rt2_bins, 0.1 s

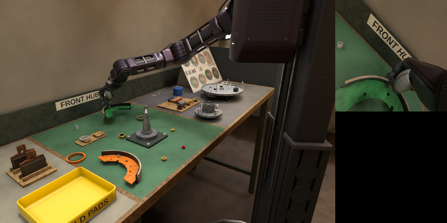R 620 -199 53, 0 0 -100, 91 -42 0, 0, tips 11 31 104, 21 42 105, 6 45 105, -8 34 48, -18 34 44. Base. Camera 239 764 412, 10 -93 -36, -99 -11 0

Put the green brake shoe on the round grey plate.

0 122 122 136 128 129 143 255 129 128 127 128 128 128 128 128 128 127 129 127 128 129 127 128 128 128
